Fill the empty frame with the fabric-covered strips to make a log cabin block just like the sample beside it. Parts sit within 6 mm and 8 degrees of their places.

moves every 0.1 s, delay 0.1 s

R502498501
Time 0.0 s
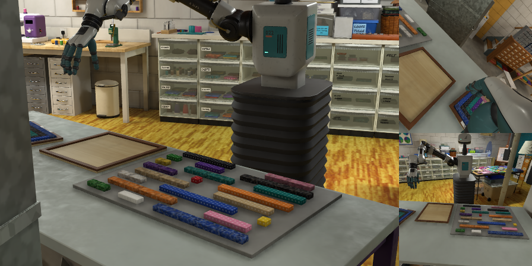C515 R408561665500600500454500411096t515488623i521606624m504606625r487607622l472604602e464491750

R502495501
R502488501e501491500
R502480501e502482499
R502473501e503475498
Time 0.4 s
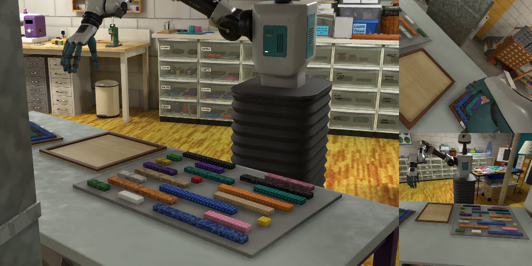C515 R408557665500600500454500411096t515488623i521606624m504606625r487607622l472604602e464487750

R503476501e503476497
R502478500e502477497
R502483500500500500500e501480497
R501482500e500480497
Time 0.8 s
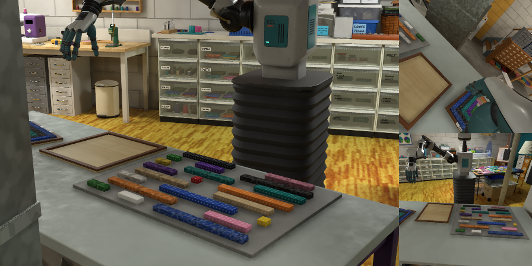C515 R408548665500600500454500411096t515488623i521606624m504606625r487607622l472604602e466476748

R502481501e500479497
R502479500e501477497
R502479500e501477496
R502480500e500478496
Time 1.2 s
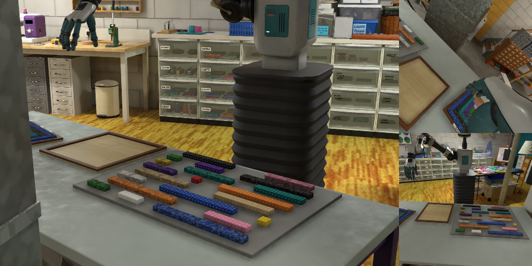C515 R408540665500600500454500411096t515488623i521606624m504606625r487607622l472604602e467466746

R502486500e498481497
hold
hold
R502501501
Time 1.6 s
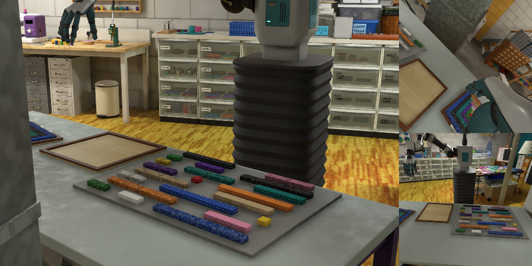C515 R408537665500600500454500411096t515488623i521606624m504606625r487607622l472604602e466461745

hold
hold
hold
Rr500499500
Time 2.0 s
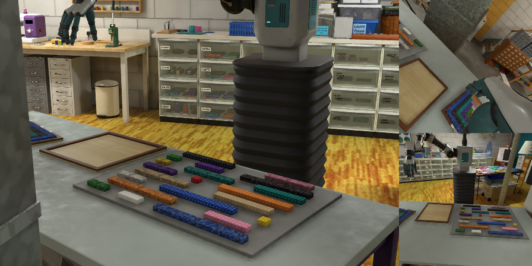C515 R408537665500600500454500411096t515488623i521606624m504606625r487607622l472604602e467461745

Ri501500500m501500500r500482501l500495503
Ri502500500r501452490l503467506
Ri502500500m502500500r502438461l507440489
Rr502457449l507443460
Rr501483462l502471455
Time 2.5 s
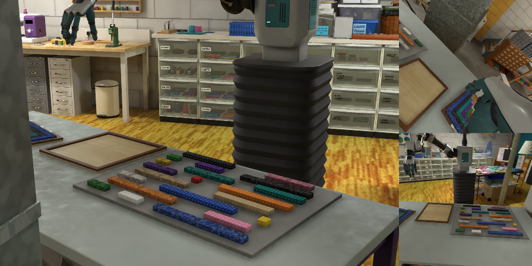C515 R408537665500600500454500411096t515488623i523605624m506606625r489547597l477554601e467461745

Rr501498481l500496471
Rl500501489
Rr500500495l501500496
Rr500500498 B505507507
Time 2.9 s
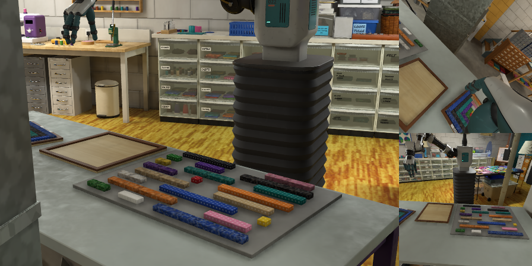C515 R408537665500600500454500411096t515488623i523606624m506606625r490540568l478539561e467461745

B513518521
B522531535
B528540544
B530544547
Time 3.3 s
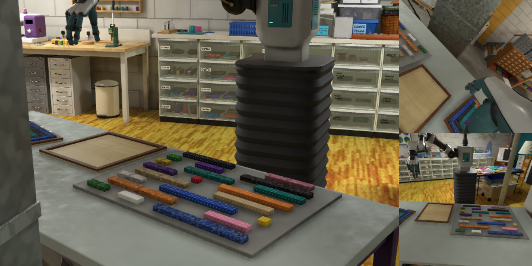C515 R416537645500600499460499408096t515488623i523606624m506606625r490540566l479539560e472460723

B528541544
B521530533
B512517519
hold
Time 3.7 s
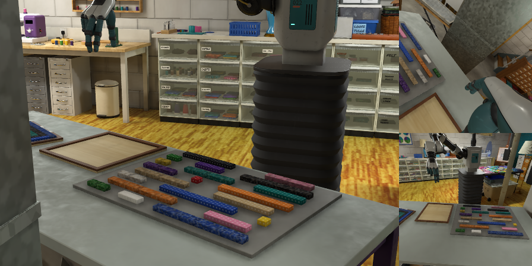C515 R437537607499600501471501404096t515488623i523606624m506606625r490540566l479539560e479462700

hold
hold
hold
hold
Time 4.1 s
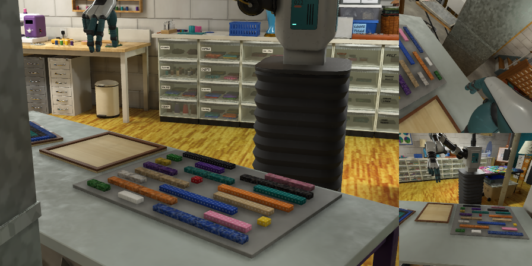C515 R435537611501600499471499404096t515488623i523606624m506606625r490540566l479539560e479461699

hold
hold
hold
hold
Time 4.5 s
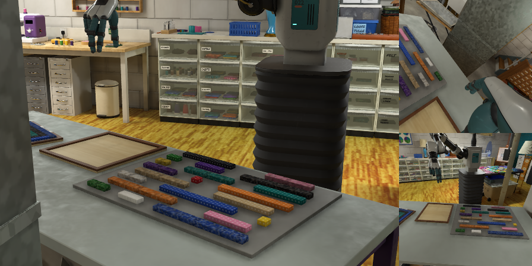C515 R437537608500600500471500404096t515488623i523606624m506606625r490540566l479539560e479461699

hold
hold
hold
R501499501
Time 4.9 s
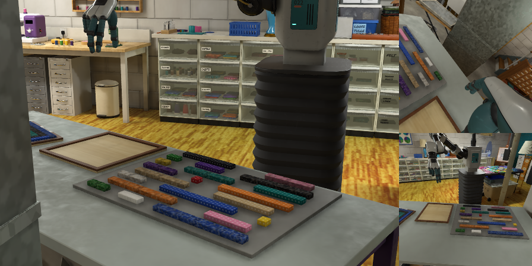C515 R436537609500600500471500404096t515488623i523606624m506606625r490540566l479539560e479461699

R499499504
R496500506499501500500
R494500507
R492501509499501500500
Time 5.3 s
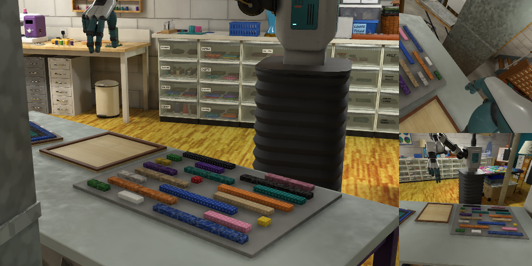C515 R435537610500600499470499405096t515488623i523606624m506606625r490540566l479539560e478463701

R491501510498502500500
R490502511498502500500
R489503512498502500500
R488505512498502500500
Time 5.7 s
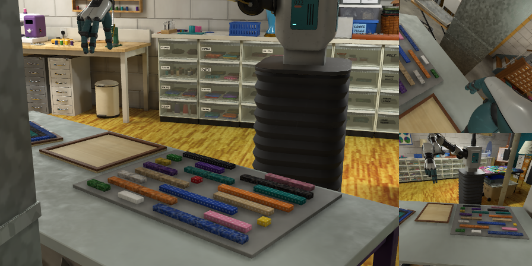C515 R430539614501600497468497405096t515488623i523606624m506606625r490540566l479539560e474469707

R488507513498503499500
R487509514498503499500
R487511515498503500500
R487514515498503500500
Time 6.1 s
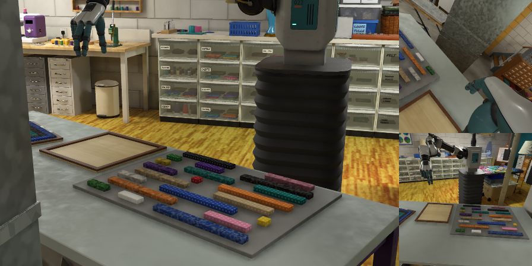C515 R424543619502600494464495407096t515488623i523606624m506606625r490540566l479539560e471479714

R488516515498504499500
R488518514498504499500
R490522512497504499500
R492525511498504498500
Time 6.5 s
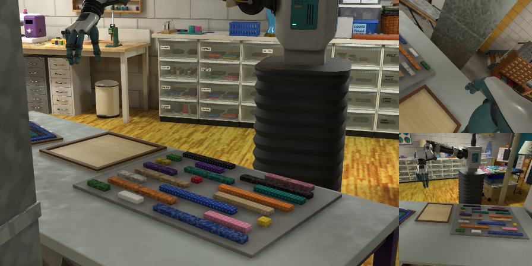C515 R417550625502600490459492409096t515488623i523606624m506606625r490540566l479539560e468495720

R494527509498504498500e500542509
R497527505497504498500e501547506
R501528497494505497500e504553504
R504525490491506497500e504549499
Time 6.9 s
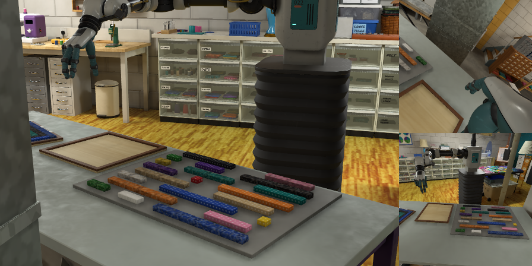C515 R415562627505599486454490412096t515488623i523606624m506606625r490540566l479539560e468513723

R507523483489506497500e507551496
R511521478489505497500
R514522475489505496500
R516519471488505496500
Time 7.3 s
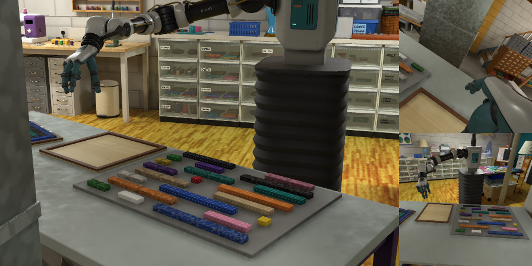C515 R418573619509595471446480418096t515488623i523606624m506606625r490540566l479539560e472533720

R518518468489505496500
R519519469492504497500
R518523472496504498500
R517527475500505499500
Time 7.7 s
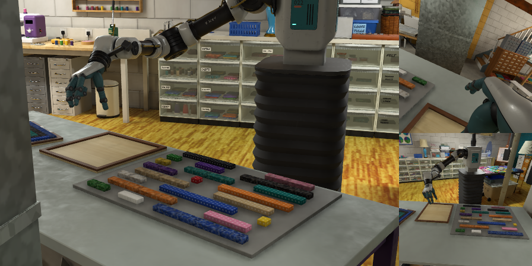C515 R425581606512590457440472425096t515488623i523606624m506606625r490540566l479539560e480552710

R519528475503505499500
R523527472504504500500
R526523470504503500500
R531520468504503500500
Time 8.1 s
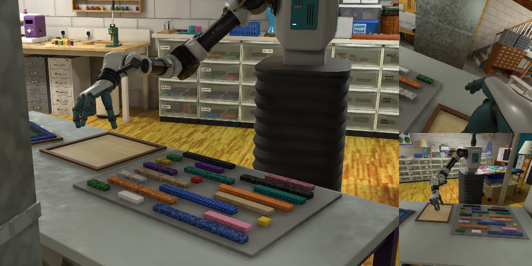C515 R433593594510591460435476428096t515488623i523606624m506606625r490540566l479539560e492565695

R534516467505502500500
R537512466505502500500
R539507465504501500500
R540504466504501501500
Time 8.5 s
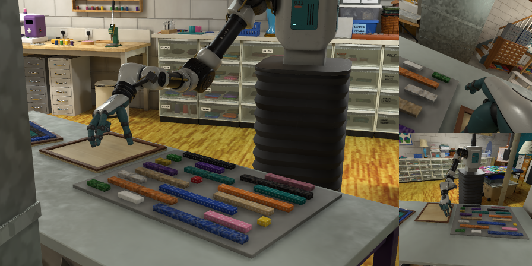C515 R445600582510593466433481429096t515488623i523606624m506606625r490540566l479539560e502570682

R541500467505500501500
R542498469505500501500
R541497473506499501500
R541496477507499502500
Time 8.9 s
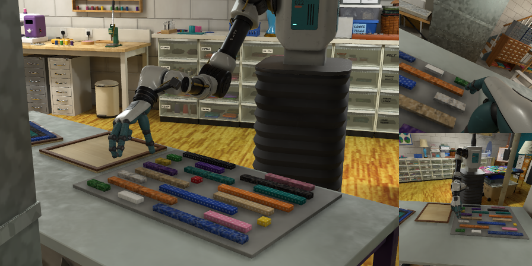C515 R464601567509596473432486428096t515488623i523606624m506606625r490540566l479539560e519571664

R540495479508499502500
R538493482509499503500
R535491484508499503500
R534490486507499503500
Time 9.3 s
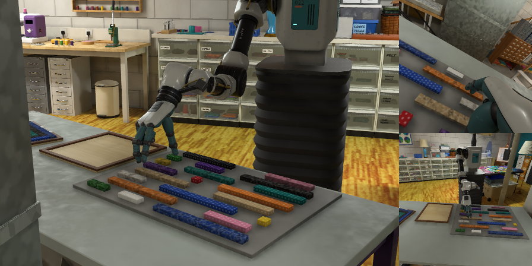C515 R479600559506599485434492425096t515488623i523606624m506606625r490540566l479539560e531568653

R531490488506499503500
R529488490505499503500
R526488492505499502500
R522489493504499502500
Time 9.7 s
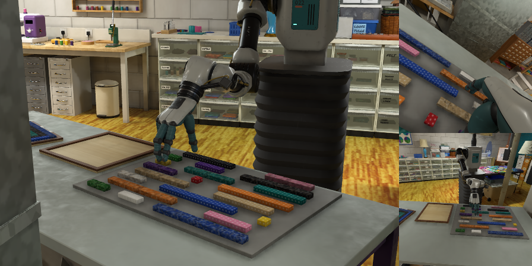C515 R492596554502600493435496424096t515488623i523606624m506606625r490540566l479539560e539564647

R518491495503499502500
R515492496502499502500
R512493497502499501500
R508495498
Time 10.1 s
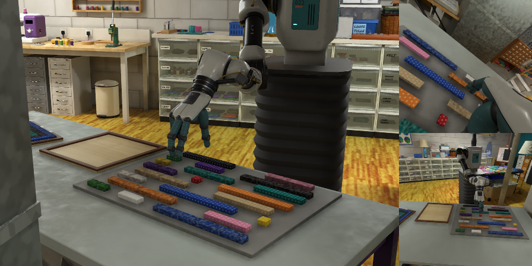C515 R498593552499600497436497423096t515488623i523606624m506606625r490540566l479539560e544562644

R504496500501500501500
R502498501
hold
hold
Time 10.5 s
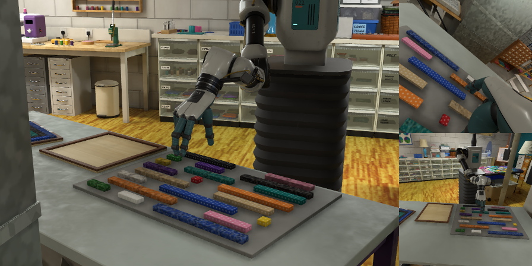C515 R500592552498600499436498423096t515488623i523606624m506606625r490540566l479539560e544561644

hold
hold
R502497501
R503496501
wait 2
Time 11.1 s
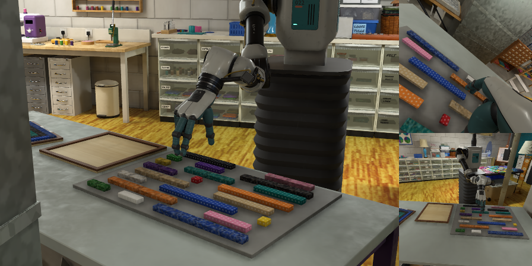C515 R500592552498600499436498423096t515488623i523606624m506606625r490540566l479539560e545561644

hold
R501501501t500509501i500487501m500491500
R501503501t500512501i500485501m500488500
R501504501t500513501i501487500m500488500
R501504501t500512500i501489500m500488500
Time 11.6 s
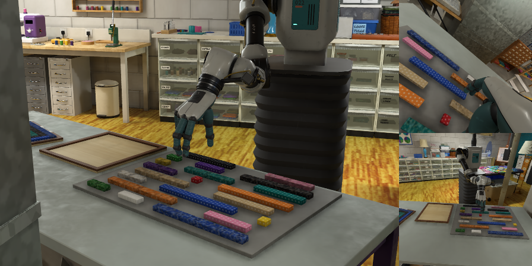C515 R500593552498600499436498423082t515498624i523592625m506597625r490540566l479539560e545562644

R501504501t500513500i500488500m500488500
R501504501t500512500i500488500m500488500
R501503500t500512500i500488500m500488500
R502504501t500510500i500488500m500488500
